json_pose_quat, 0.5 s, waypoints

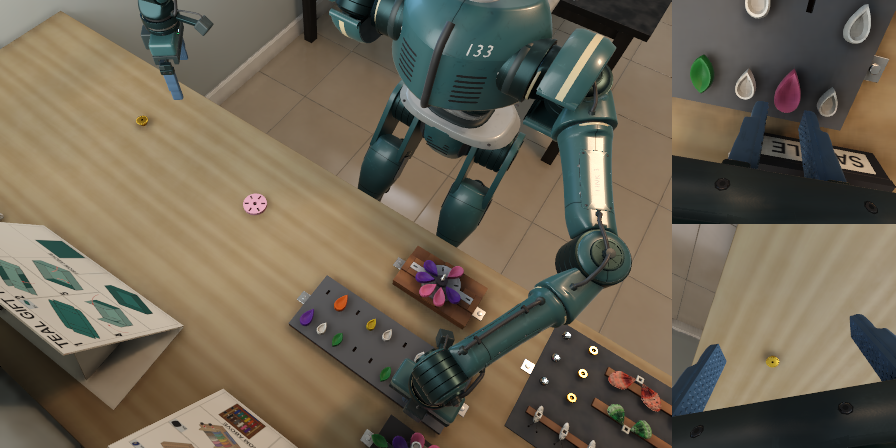R 360 -481 216, 1 0 -100, 76 65 1, 110. L 592 287 48, 0 0 -100, -1 100 0, 29. Base. Camera 806 255 962, -40 -29 -87, -59 81 1
{"right": {"position": [0.360, -0.481, 0.216], "rotation": [0.006, 0.420, 0.908, 0.001], "gripper": 0.110}, "left": {"position": [0.592, 0.287, 0.048], "rotation": [0.001, -0.004, 1.000, 0.001], "gripper": 0.029}, "base": [0.000, 0.000, 0.000]}

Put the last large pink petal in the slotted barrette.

{"right": {"position": [0.360, -0.480, 0.215]}, "left": {"position": [0.592, 0.287, 0.030]}}
